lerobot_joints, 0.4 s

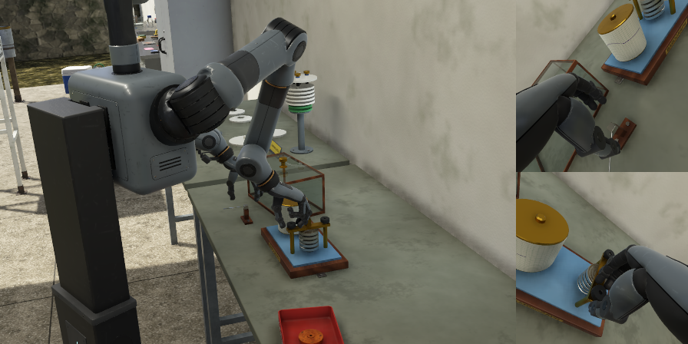R joints 113 20 -134 108 -114 55 -29, 447 -94 129, 0 0 -100, 86 -52 0, 30, tips 17 23 124, 26 70 125, 6 70 125, -13 40 66. L joints 33 66 -60 102 75 -33 -15, 548 225 92, 0 0 -100, -62 78 0, 64, tips 17 -6 124, 27 -87 125, 6 -87 124, -16 -87 121. Torso joints 833. Base. Camera -629 -1216 837, 61 71 -34, 74 -67 -6
{"right_j1.pos": 113.0, "right_j2.pos": 20.1, "right_j3.pos": -134.4, "right_j4.pos": 107.9, "right_j5.pos": -114.4, "right_j6.pos": 55.0, "right_j7.pos": -28.6, "right_grip.pos": 32, "right_thumb_x.pos": 16.8, "right_thumb_y.pos": 23.5, "right_thumb_z.pos": 123.6, "right_index_x.pos": 25.7, "right_index_y.pos": 70.4, "right_index_z.pos": 124.7, "right_middle_x.pos": 5.6, "right_middle_y.pos": 70.2, "right_middle_z.pos": 124.6, "right_ring_x.pos": -13.1, "right_ring_y.pos": 40.4, "right_ring_z.pos": 66.2, "left_j1.pos": 33.0, "left_j2.pos": 65.9, "left_j3.pos": -59.7, "left_j4.pos": 101.7, "left_j5.pos": 75.5, "left_j6.pos": -32.8, "left_j7.pos": -15.4, "left_grip.pos": 67, "left_thumb_x.pos": 16.5, "left_thumb_y.pos": -6.2, "left_thumb_z.pos": 123.9, "left_index_x.pos": 27.2, "left_index_y.pos": -86.9, "left_index_z.pos": 125.2, "left_middle_x.pos": 5.6, "left_middle_y.pos": -87.4, "left_middle_z.pos": 124.4, "left_ring_x.pos": -16.2, "left_ring_y.pos": -87.3, "left_ring_z.pos": 121.2, "t1.pos": 833.0, "forward.pos": 0.0, "left.pos": 0.0, "turn_left.pos": 0.0}

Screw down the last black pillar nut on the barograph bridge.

{"right_j1.pos": 112.8, "right_j2.pos": 20.2, "right_j3.pos": -134.4, "right_j4.pos": 107.2, "right_j5.pos": -113.7, "right_j6.pos": 55.0, "right_j7.pos": -29.2, "right_grip.pos": 21, "right_thumb_x.pos": 16.9, "right_thumb_y.pos": 28.5, "right_thumb_z.pos": 123.6, "right_index_x.pos": 25.7, "right_index_y.pos": 65.4, "right_index_z.pos": 124.7, "right_middle_x.pos": 5.6, "right_middle_y.pos": 65.2, "right_middle_z.pos": 124.6, "right_ring_x.pos": -13.3, "right_ring_y.pos": 40.7, "right_ring_z.pos": 65.9, "left_j1.pos": 33.0, "left_j2.pos": 65.9, "left_j3.pos": -59.7, "left_j4.pos": 101.7, "left_j5.pos": 75.6, "left_j6.pos": -32.8, "left_j7.pos": -15.5, "left_grip.pos": 67, "left_thumb_x.pos": 16.5, "left_thumb_y.pos": -6.6, "left_thumb_z.pos": 123.9, "left_index_x.pos": 26.8, "left_index_y.pos": -86.8, "left_index_z.pos": 125.2, "left_middle_x.pos": 5.6, "left_middle_y.pos": -87.5, "left_middle_z.pos": 124.4, "left_ring_x.pos": -16.1, "left_ring_y.pos": -87.8, "left_ring_z.pos": 121.2, "t1.pos": 832.9, "forward.pos": 0.0, "left.pos": 0.0, "turn_left.pos": 0.0}
